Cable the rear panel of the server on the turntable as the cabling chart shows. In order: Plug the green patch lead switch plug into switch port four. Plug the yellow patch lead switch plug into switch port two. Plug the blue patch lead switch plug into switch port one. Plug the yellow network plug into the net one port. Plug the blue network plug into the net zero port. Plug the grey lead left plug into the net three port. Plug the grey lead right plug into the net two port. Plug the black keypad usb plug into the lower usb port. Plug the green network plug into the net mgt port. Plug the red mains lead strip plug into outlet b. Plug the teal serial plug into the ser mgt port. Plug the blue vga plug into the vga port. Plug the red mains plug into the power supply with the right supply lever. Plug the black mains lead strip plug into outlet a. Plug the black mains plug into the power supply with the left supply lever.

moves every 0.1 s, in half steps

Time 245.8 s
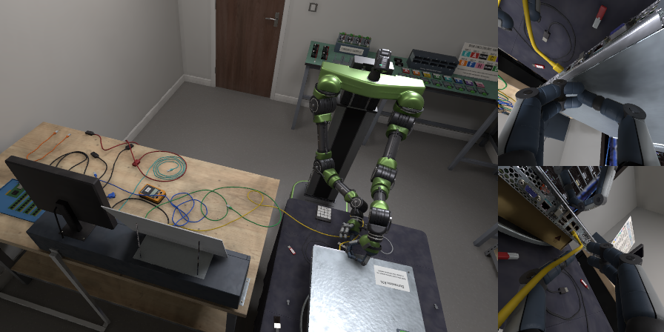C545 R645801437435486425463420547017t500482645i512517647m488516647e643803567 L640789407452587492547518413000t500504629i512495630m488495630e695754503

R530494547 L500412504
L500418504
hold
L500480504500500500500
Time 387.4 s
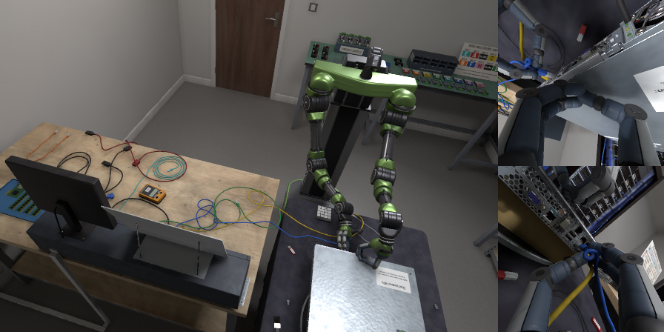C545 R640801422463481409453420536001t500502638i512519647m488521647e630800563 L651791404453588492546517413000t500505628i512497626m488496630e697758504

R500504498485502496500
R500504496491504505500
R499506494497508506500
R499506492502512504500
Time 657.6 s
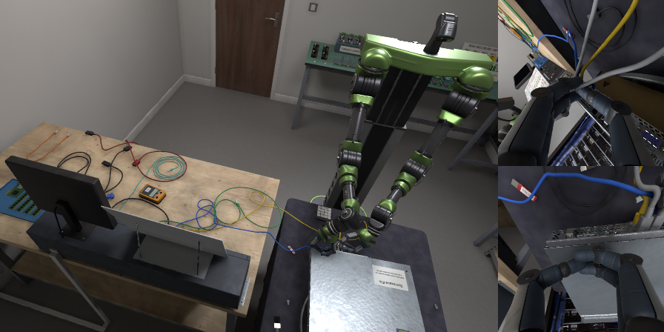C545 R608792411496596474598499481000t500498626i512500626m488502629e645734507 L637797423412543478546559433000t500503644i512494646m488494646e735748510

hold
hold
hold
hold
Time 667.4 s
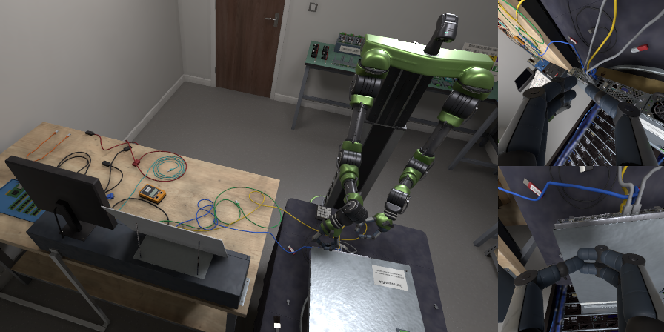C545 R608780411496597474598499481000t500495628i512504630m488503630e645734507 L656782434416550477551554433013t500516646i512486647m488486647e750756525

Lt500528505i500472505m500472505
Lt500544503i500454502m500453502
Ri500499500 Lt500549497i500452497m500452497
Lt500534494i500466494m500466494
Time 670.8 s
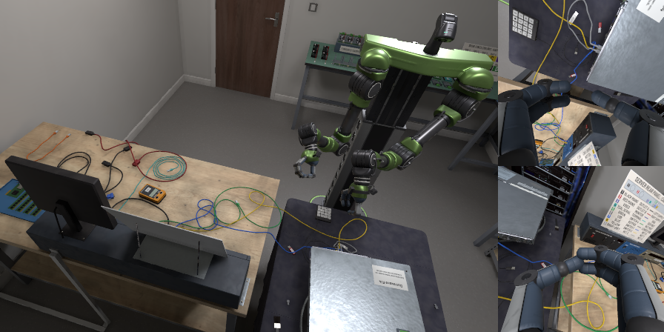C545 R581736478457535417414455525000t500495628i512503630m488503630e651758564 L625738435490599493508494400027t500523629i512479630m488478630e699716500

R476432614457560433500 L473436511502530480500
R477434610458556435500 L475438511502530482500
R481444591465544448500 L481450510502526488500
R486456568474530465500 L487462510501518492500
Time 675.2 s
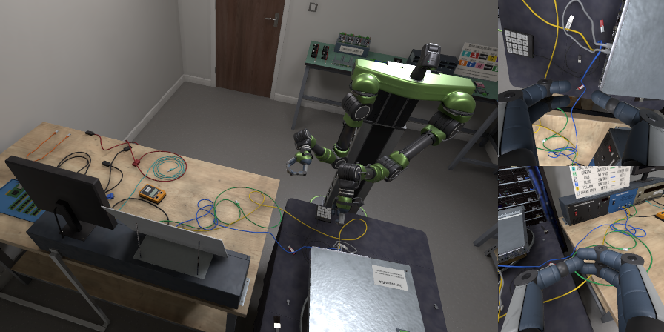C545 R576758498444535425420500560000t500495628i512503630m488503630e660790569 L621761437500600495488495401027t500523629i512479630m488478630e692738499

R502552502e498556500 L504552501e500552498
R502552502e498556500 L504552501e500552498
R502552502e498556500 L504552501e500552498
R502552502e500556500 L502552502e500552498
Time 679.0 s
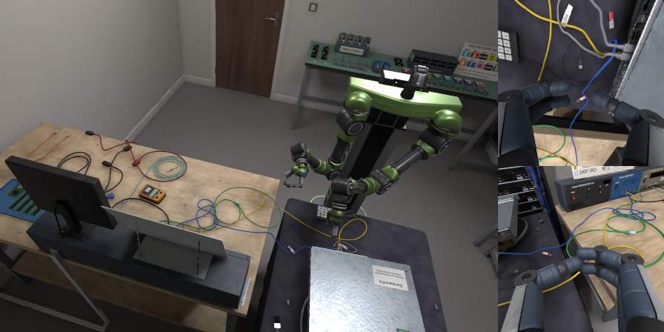C545 R576781498444535425420500560000t500495628i512503630m488503630e659814569 L621784437500600495488495401027t500523629i512479630m488478630e692761499

L502538500
L500580498
L500628498
L500652500
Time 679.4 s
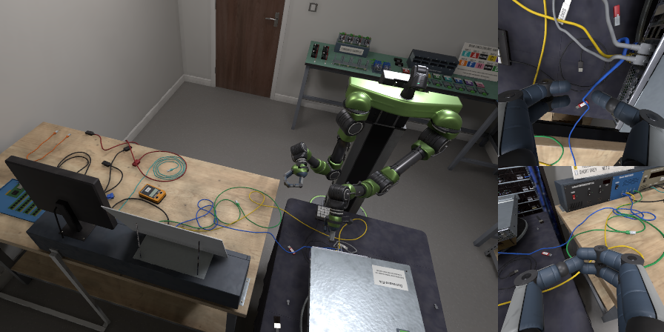C545 R576781498444535425420500560000t500495628i512503630m488503630e659814569 L620796436500600495488495401027t500523629i512479630m488478630e693764499

L502644502
L504620501500502502500
L506578501
hold
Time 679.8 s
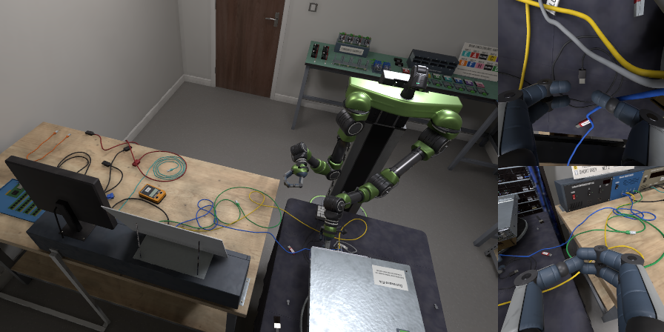C545 R576781498444535425420500560000t500495628i512503630m488503630e659814569 L621814436500600495488495401027t500523629i512479630m488479630e696770501

hold
hold
hold
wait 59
L502518498498496500500
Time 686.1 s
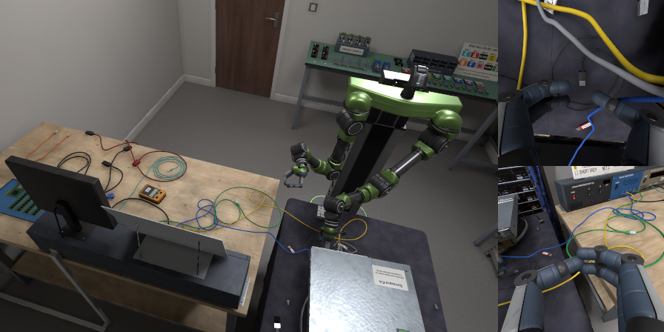C545 R576781498444535425420500560000t500495628i512503630m488503630e659814569 L621816436499600495488495401027t500523629i512479630m488479630e697771501

L503538496498492500500
L503556494498490500500
L505562493500490502500
L505554495
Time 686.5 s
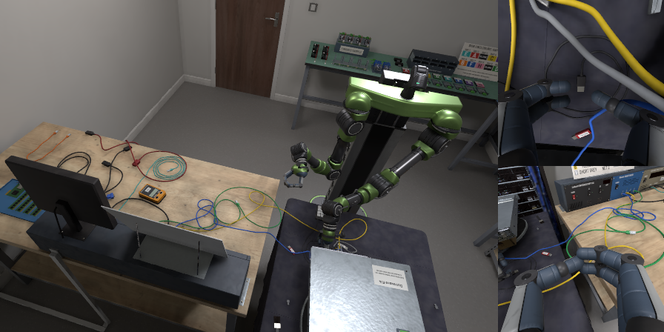C545 R576781498444535425420500560000t500495628i512503630m488503630e659814569 L621822435500600494491494401027t500523629i512479630m488479630e697770501

L504544498
L502532500500498500500
L502524502
L502518502
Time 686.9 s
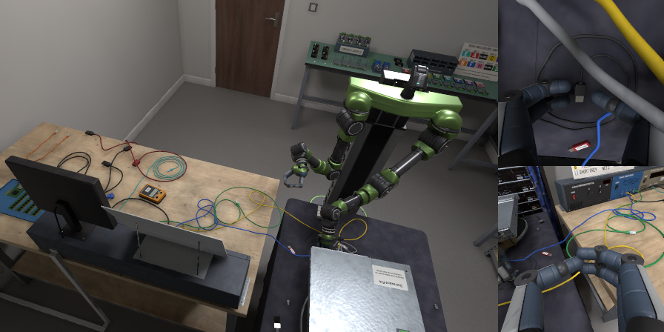C545 R576781499444535425420500560000t500495628i512503630m488503630e659814569 L621829434499600494494494400027t500523629i512479630m488479630e696769500

L502514502
L502508502
hold
hold
hold
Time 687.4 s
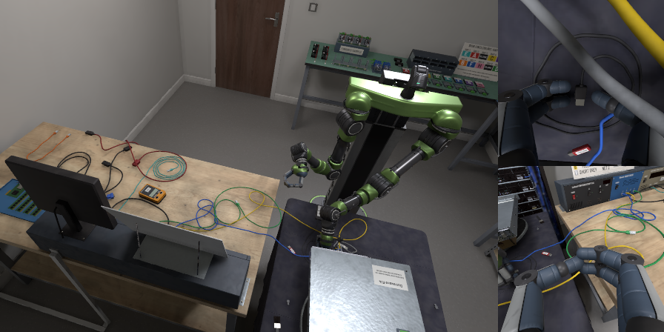C545 R576781499444535425420500560000t500495628i512503630m488503630e659814569 L621831435499600494494494400026t500522629i512479630m488479630e696769500

Li500500501
hold
Lt500499500
Lm500499501
Li500500501m500500501
Lt500495500i500505500m500504500
Lm500505500
Lt500495500i500505500m500505500
Lt500495500i500504500m500504500
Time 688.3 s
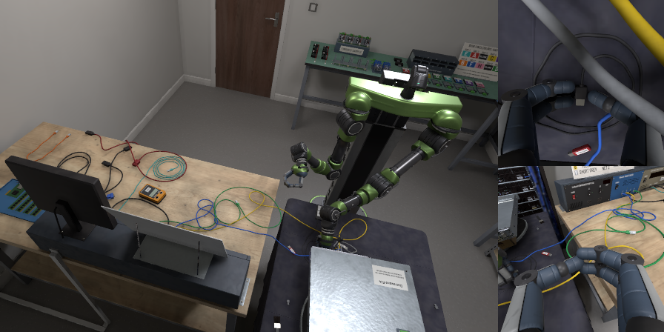C545 R576781499444535425420500560000t500495628i512503630m488503630e659814569 L621831435499600494494494400016t500517629i512484630m488484630e696769500

Lt500495500i500504500m500504500
Lt500495500i500504500m500504500
Lt500501500i500499500m500504500
Lt500497498i500502499m500502499
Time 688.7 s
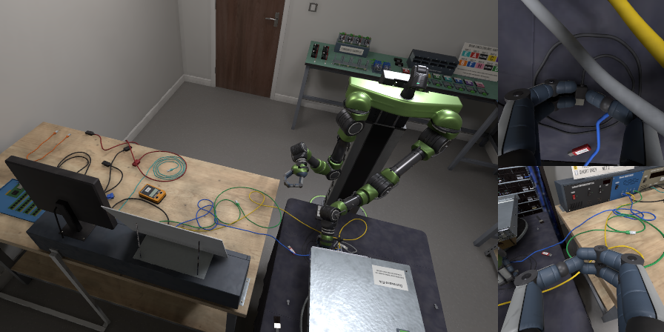C545 R576781499444535425420500560000t500495628i512503630m488503630e659814569 L621831435499600494494494400012t500515629i512486630m488486631e696769500

Lt500492495i500506497m500505497
Lt500487493i500510496m500508496
Lt500488493i500509496m500509496
hold
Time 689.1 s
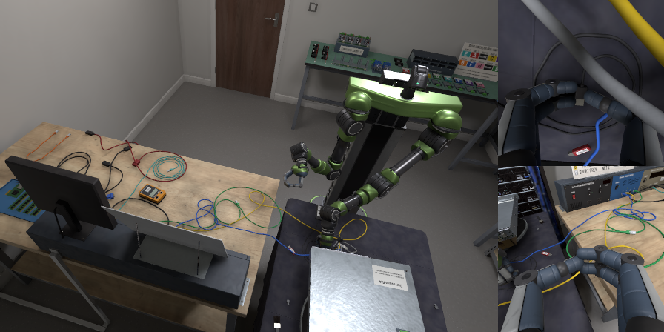C545 R576781499444535425420500560000t500495628i512503630m488503630e659814569 L621831435499600494494494400009t500513628i512487630m488486630e696769500

hold
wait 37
Rt500498503i500502502m500502502
Rt500483514i500517513m500515512
Rt500457521i500537520m500537520
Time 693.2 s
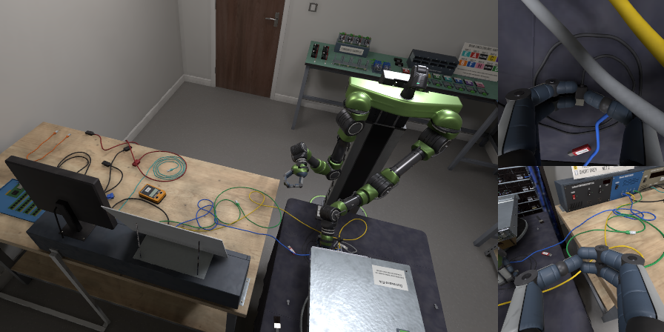C545 R576781499444535425420500560000t500491633i512507635m488507635e659814569 L621831435499600494494494400009t500513628i512487630m488486630e696769500

Rt500440514i500560514m500558515
Rt500448503i500549505
Ri500533496m500531497
Ri500515496m500518496
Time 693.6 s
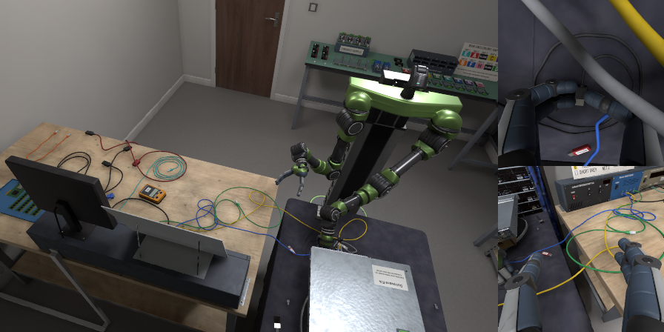C545 R576781499444535425420500560119t500429647i512566649m488563650e659814569 L621831435499600494494494400009t500513628i512487630m488486630e696769500

hold
Rt500499499i500504499m500506498
Rt500508499i500492499m500493499 L503490508
Rt500512500i500489500m500488500 L502468516
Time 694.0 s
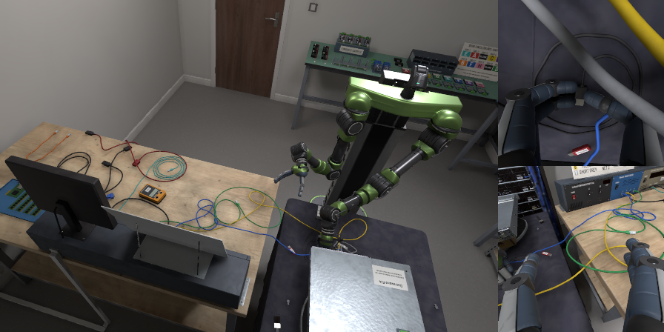C545 R576781498444535425420500560126t500428646i512571647m488571647e659814569 L621831435499600494494494400009t500512628i512487630m488486631e696769500

R502500500t500511499i500489499m500490499 L501436528
R500502498t500511499i500490499m500490499 L503404538
R497512488512504502500t500511500i500489500m500490500 L507382537503500506500
R489526475534508502500t500512500i500488500m500489500 L511370527508498513500
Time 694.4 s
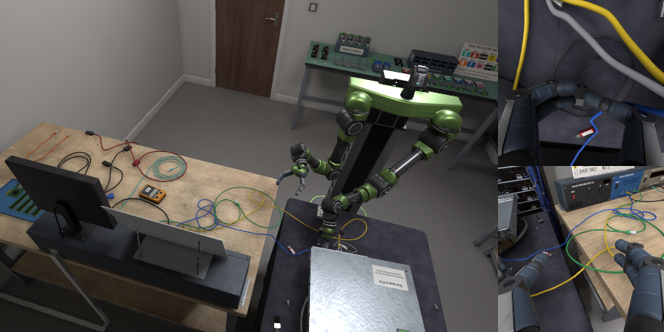C545 R576781498444536425420500560096t500443645i512556646m488556647e659814569 L621818439499600494494494400008t500512627i512487630m488486631e697773503

R485534464553516504500t500512500i500488500m500488500 L518370512511496521500
R484538456563524504500t500512500i500488500m500489500 L522372497514496529500
R491534457563532506500t500512500i500488500m500488500 L525376489512496535500
R502524464558538509500t500512500i500488500m500488500 L527380487509498539500
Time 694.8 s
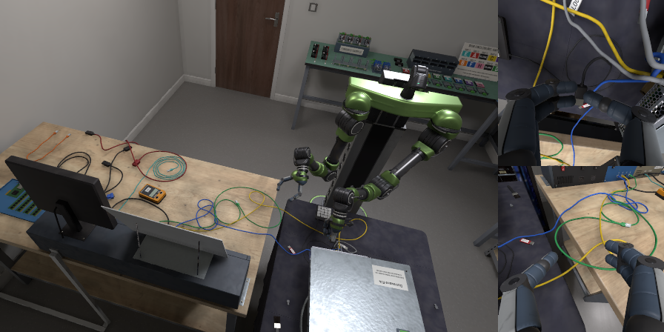C545 R573788492436554446427479565067t500458646i512541647m488543647e650814564 L623799440485599500497499400008t500512627i512487630m488486631e700775501

R514516470550542514500t500512500i500488500m500488500 L527382489505500542500
R525508477545544519500t500512500i500488500m500488500 L527386489501500544500
R534502482539542525500t500512500i500488500m500488500 L527388489499500544500
R541496487538540532500t500512500i500488500m500487500 L527392491498500547500
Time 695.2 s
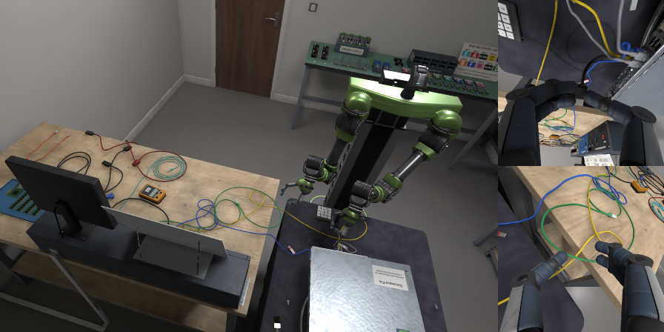C545 R575791488422558477445455571038t500473646i512527647m488528647e648813558 L626781438462593501497500400008t500512627i512487630m488486631e705778498

R547488490537536540500t500511500i500489500m500487500 L529394490498500547500
R551480492538532548500t500505499i500496499m500495499 L529394492496500549500
R559470489541526557500t500503500i500497500m500497500 L533396494496498549500
R565458486547518567500t500505499i500496499m500496499 L536402498496498547500
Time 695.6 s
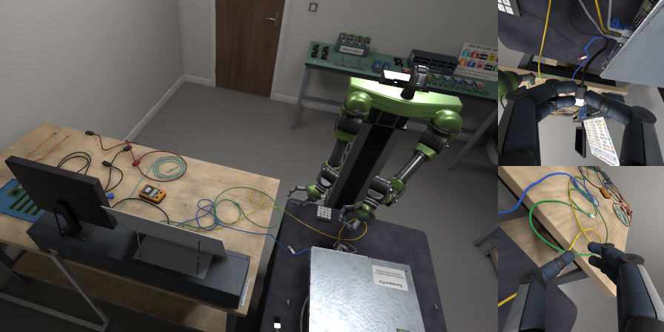C545 R582789486409540503472431567019t500482645i512518646m488518646e652813555 L630764436440580499498497400008t500512627i512487630m488486631e710780495

R572446477553512574500t500512495i500490497m500490497 L536408500497498545500
R577436470558506577500t500502499i500498499m500497499 L536418500499496540500
R584432459562502577500t500496502i500501501m500501501 L534428502502496536500
R591430453566500576500t500494503 L532440500504496532500
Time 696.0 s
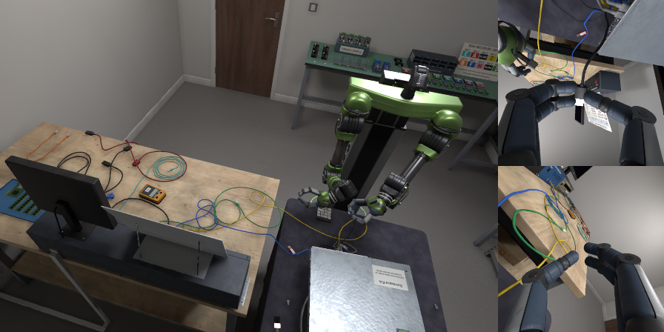C545 R593779482401499513507410543010t500487644i512514645m488513645e656813553 L635750436424564497500496400008t500512627i512487630m488486631e715783493

R600432443568498574500 L530448500503496528500
R607434436569498572500 L530456500505496524500
R614438429569500570500 L529462503506496519500
R620444427571504570500 L528468501506498515500
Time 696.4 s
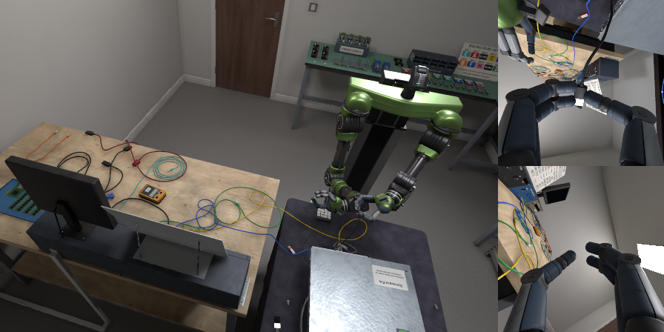C545 R609768472409458503543410508014t500484645i512515646m488515647e659813550 L639743436415553497503499400008t500512627i512487630m488486631e718784491

R625450422571508568500 L526474501508498513500
R633458419573512566500 L526478501507496511500
R637464419573516566500 L524480499509496511500
R637470419571520566500 L524484499509496509500
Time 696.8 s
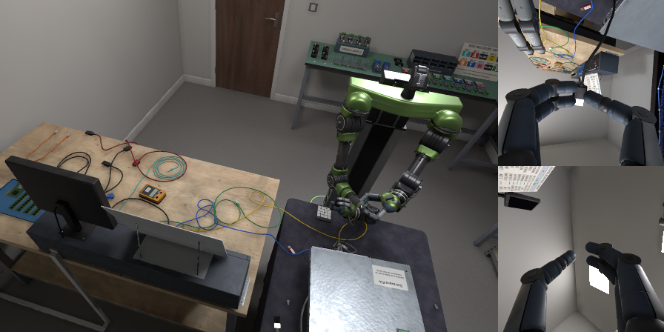C545 R630760459430430485571434474014t500484645i512515646m488515647e663811544 L643739436412548497505503400008t500512627i512487630m488486631e720785490

R630476424568526564500 L520488500511496507500
R614480431566530564500 L518490500511496505500
R595474438555528554500 L516492500510496503500
R571464439537520538500 L514494500
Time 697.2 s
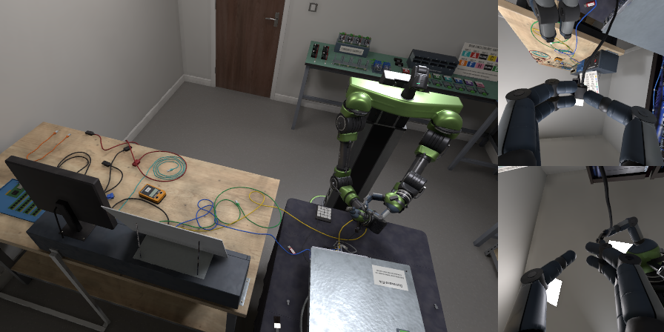C545 R649756447452419466580475446014t500484645i512515646m488515647e666809539 L646737435411545498507509401008t500512627i512487630m488486631e722785489

R544452446
R515448456 L506498501
R499454472
R492470485
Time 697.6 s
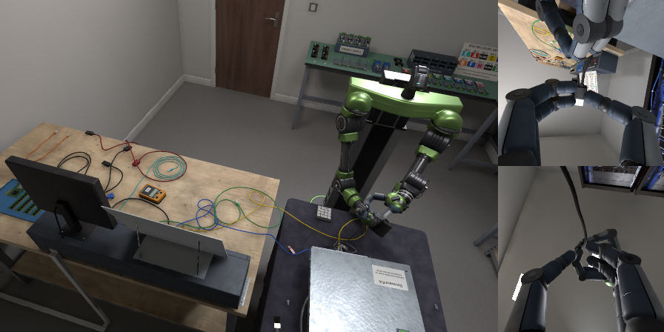C545 R654749439457418461579487440014t500484645i512515646m488515647e668806532 L647737435411545498507511401008t500512627i512487630m488486631e722784488

hold
hold
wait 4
R499500504
L498498502
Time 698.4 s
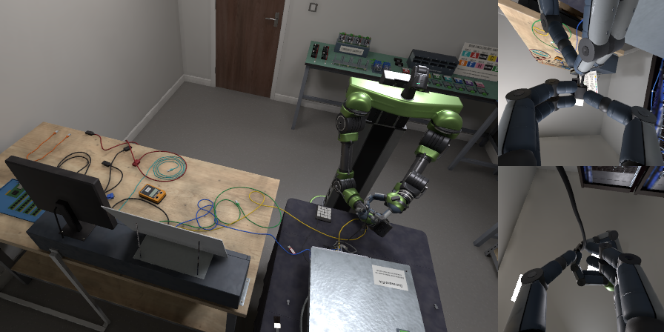C545 R653747438457418461579487441014t500484645i512515646m488515647e668806531 L647737435411545498507511401008t500512627i512487630m488486631e722784488

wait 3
R500498502
hold
hold
R492492501499494506500
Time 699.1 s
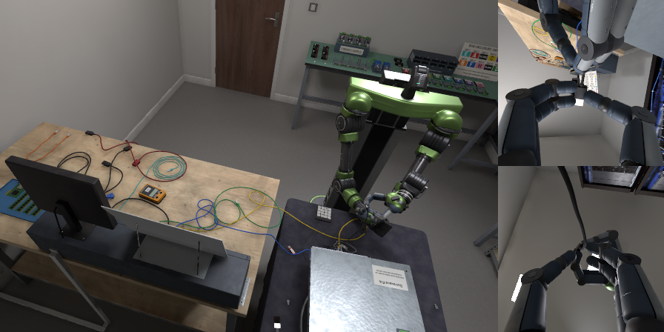C545 R653748438457418461579487441014t500484645i512515646m488515647e668806532 L647737435411545498507511401008t500512627i512487630m488486631e722784488

R486484498499490510500
R481478494499490510500
R483474492
R485472490
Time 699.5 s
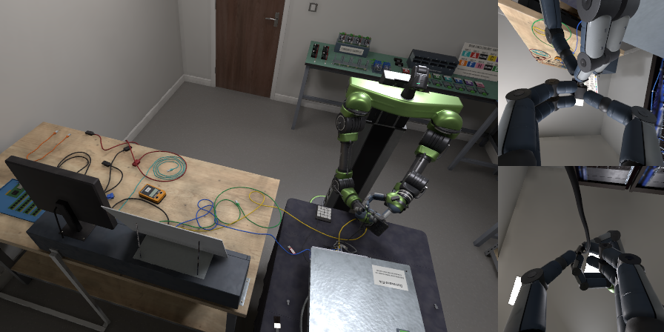C545 R650745437463416460582490444014t500484645i512515646m488515647e666807533 L647737435411545498507511401008t500512627i512487630m488486631e722784488

R487472490
R491476489
R493482493
R496488497
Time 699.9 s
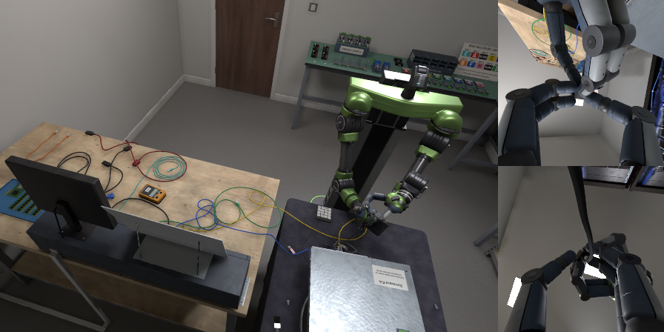C545 R649741435463416460583491445014t500484645i512515646m488515646e666806531 L647737435411545498507511401008t500512627i512487630m488486631e722784488

hold
R498494500
hold
Rm500501501
Rm500502501
hold
R498494498
R498492496
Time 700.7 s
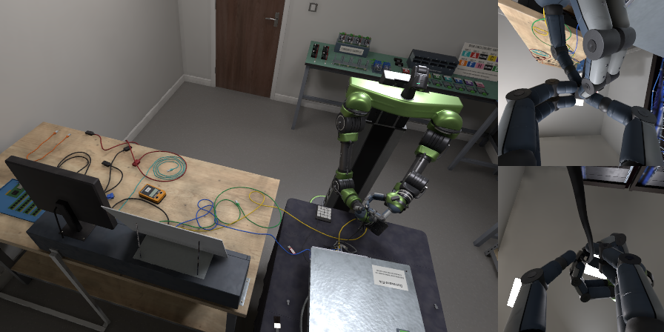C545 R648741435464416460583491445014t500484645i512515646m488515646e666806530 L646737435411545498507511401008t500512628i512487630m488486631e722784488

hold
Rm500502501
R496494499
hold
Rm500503502
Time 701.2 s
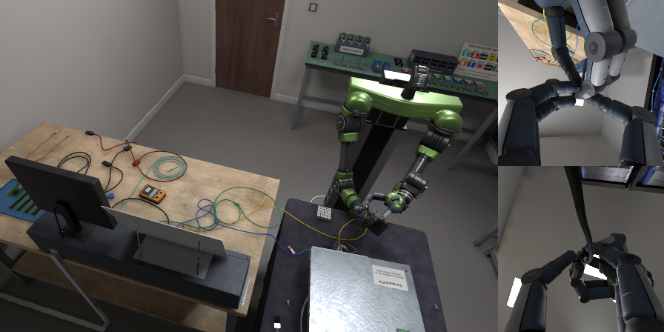C545 R648740435464416460583491445014t500484645i512515646m488515646e666806530 L646737435411545498507511401009t500513628i512487630m488486631e722784488

hold
Rt500510498i500501500m500489498
Rm500486495
Rt500508499
Rt500509499
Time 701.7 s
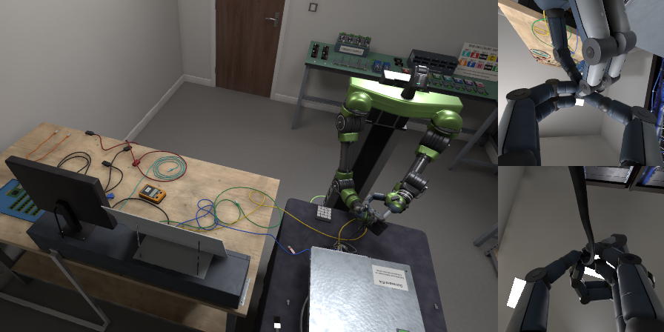C545 R648740435464416460583491445004t500490645i512516646m488508644e666806530 L646737435411545498507511401009t500513628i512487630m488487631e722784488

Rt500512498m500490497
Rt500514496m500484494
R500496500t500515494m500482492
Rt500515492
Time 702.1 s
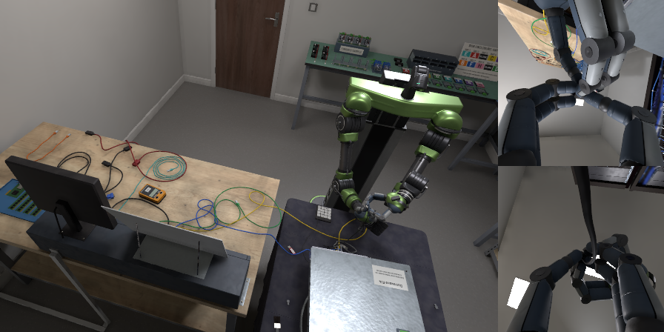C545 R648740435463416460583491445002t500493646i512516646m488509645e666806530 L647737435411545498507511401009t500513628i512487630m488487631e722784488

Rt500515490
Rt500514489
hold
hold
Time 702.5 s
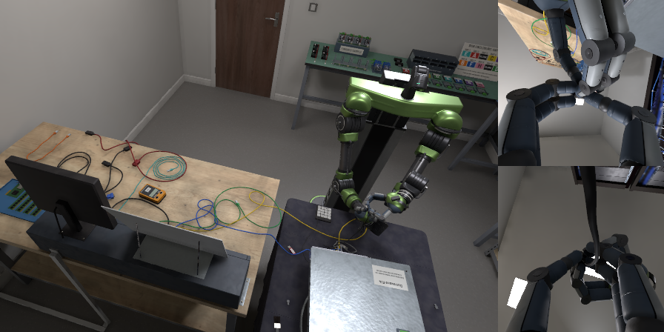C545 R648740435464416460583491445002t500493644i512516646m488508645e666806530 L647737435411545498507511401009t500513628i512487630m488487631e722784488

hold
hold
L500498502
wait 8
Lt500494497i500504498m500505498
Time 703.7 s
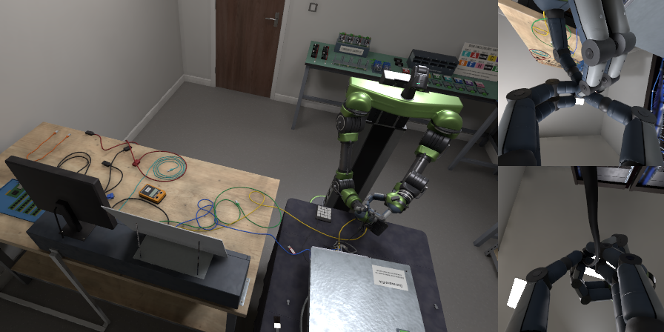C545 R648740435464416460583491445002t500493643i512516646m488508644e666806530 L646737435411545498507511401008t500512628i512487630m488487631e722784488

Lt500499500i500501500m500501500
Lt500502500i500499500m500499500
Lt500503500i500497500m500497500
Lt500504500i500496500m500495500
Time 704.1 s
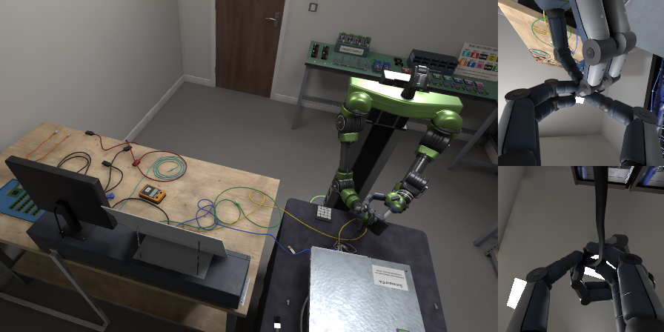C545 R648740434463416460583491445002t500493643i512516646m488508644e666806530 L646736435411545498507511401012t500515628i512485631m488486631e722784488

Lt500507500i500493500m500492500
Lt500509501
Lt500509502
Lt500509502m500499499
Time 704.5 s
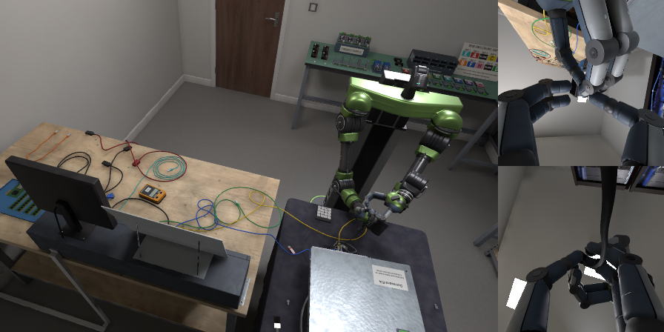C545 R648740434463416459583491445002t500494643i512517647m488509645e666806530 L646736435411545498507511401024t500520627i512479631m488478631e722784488

Lt500508503
Lt500508503
hold
L504500500t500508503
L510498501t500508504
L522494501
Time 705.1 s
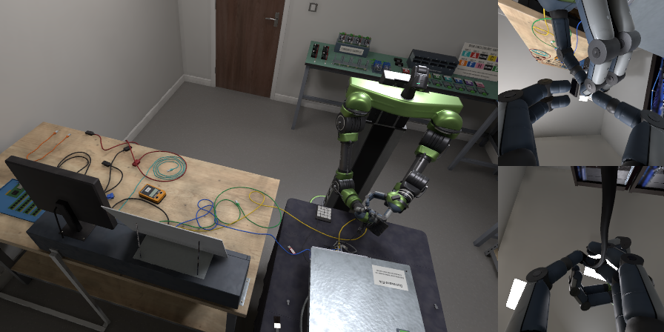C545 R648740434463417459583491444003t500494643i512520647m488509645e666806530 L647736435411545498507511401028t500524629i512479631m488478630e722784488

L536486502
L555476501
L579464500
L593452503t500498499
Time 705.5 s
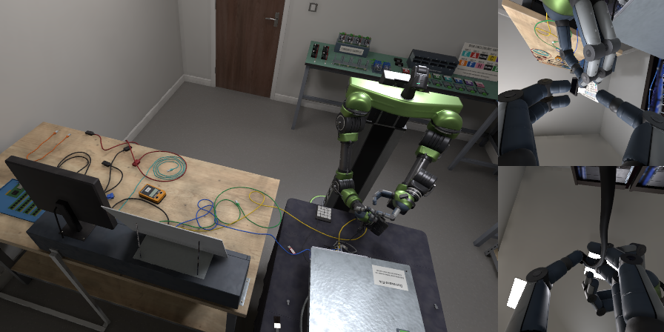C545 R648740434463416460583491445002t500494643i512517647m488509645e666806530 L656733435411545498508511401034t500529632i512479631m488478630e724784485

L603448503t500494498
L587454503
L557470503t500496499
hold
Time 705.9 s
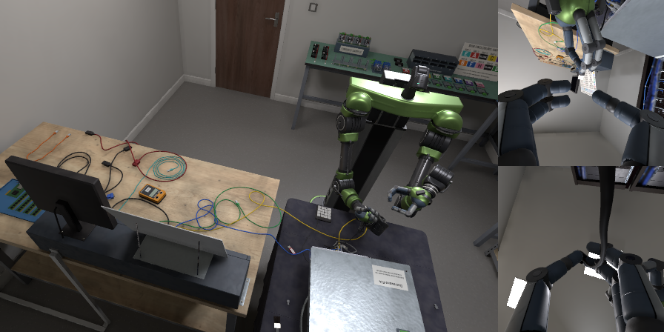C545 R648740434463416460583491445002t500494643i512517646m488509645e666806530 L668726435411545498508511401028t500523630i512479631m488478630e730781479

hold
L502496504
hold
hold
R499510506501486488500 L493514493510500497500t500495500i500505500m500505500
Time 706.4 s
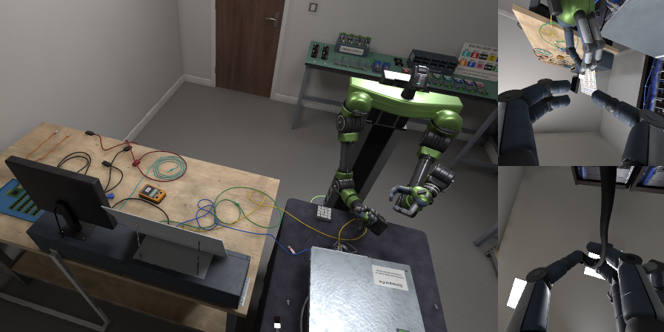C545 R648740434463416460583491445002t500494643i512517646m488509645e666806530 L669726436411545498507511401027t500523630i512479631m488478630e730780478

R495524511503472473500 L484530484519502494500
R485546512506456453500 L470554469535500488500t500495500i500505500m500505500
R477562511512448438500 L459570461544498484500t500495500i500505500m500505500
R468578506521442429500 L448582454552494479500t500495500i500505500m500505500
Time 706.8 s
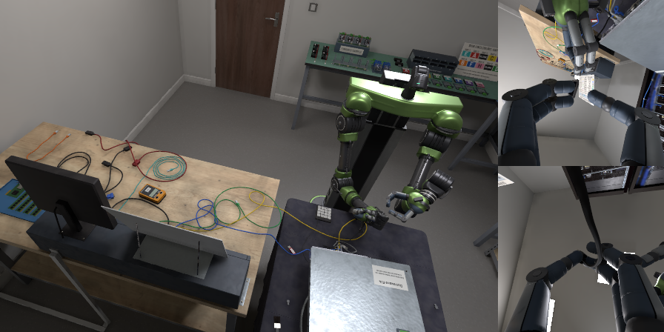C545 R646746435456426450588475460002t500494643i512517646m488509645e666809537 L665733432413549506508525404015t500517630i512484631m488484630e730779478

R464590500529442426500 L441590449556490477500t500495500i500505500m500505500
R465598494540442429500 L433596444555484473500t500495500i500505500m500505500
R469604492548442432500 L424604439555478471500t500495500i500505500m500505500
R479602491553442441500 L418610440550472468500t500495500i500505500m500505500
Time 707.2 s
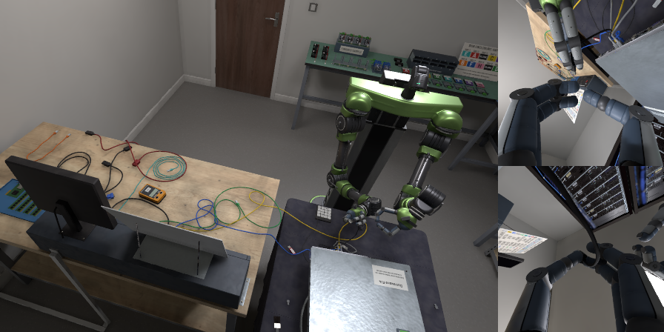C545 R639762434452457424582446479002t500494642i512517646m488509645e662812549 L655748423419556516519551416003t500510630i512490631m488490631e725774476

R489598493554442449500 L416614440544466464500t500495500i500505500m500505500
R504590498552444461500 L417616448533464460500t500499500i500501500m500501500
R515582504549446470500 L421616451523464457500t500496497i500503498m500503498
R527574509544450478500 L427616461513468456500t500492495i500506497m500506497
